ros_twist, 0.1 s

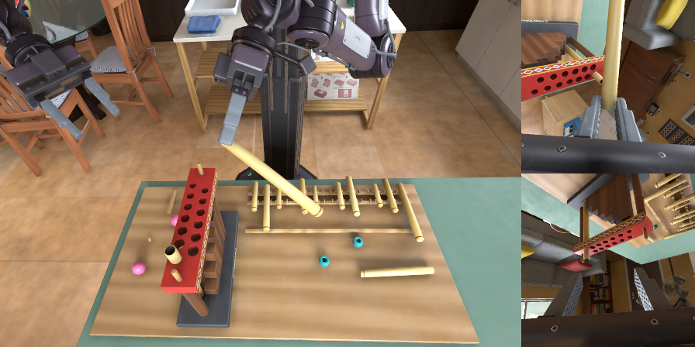R 583 -120 369, 20 74 -64, -97 26 0, 64. L 560 131 380, 76 -5 -65, 61 41 68, 17. Base. Camera 831 310 662, -59 -28 -76, -37 93 -5

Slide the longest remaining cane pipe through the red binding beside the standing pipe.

right_twist: {linear: {x: 0.000, y: 0.000, z: 0.000}, angular: {x: 0.00, y: 0.00, z: 0.00}}
right_gripper: {position: 0.064}
left_twist: {linear: {x: 0.192, y: -0.039, z: 0.157}, angular: {x: -1.37, y: -0.34, z: 0.77}}
left_gripper: {position: 0.000}
cmd_vel: {linear: {x: 0.000, y: 0.000}, angular: {z: 0.00}}
